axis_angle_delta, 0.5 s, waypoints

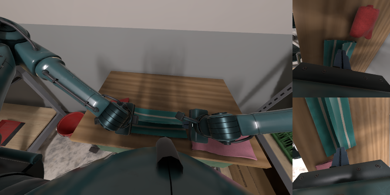R 370 -124 857, 48 18 -86, 87 0 48, 2. L 358 116 862, 49 -2 -87, 87 -1 49, 2. Base. Camera 107 11 1292, 67 10 -73, 15 -99 0

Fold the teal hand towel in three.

right position: -2.4 -0.2 -3.1; rotation: -0.28 -0.95 -0.10 1.9; gripper: 0.0
left position: -2.5 0.2 -3.0; rotation: 0.28 -0.96 0.05 1.7; gripper: 0.0
base: 0.0 0.0 0.0
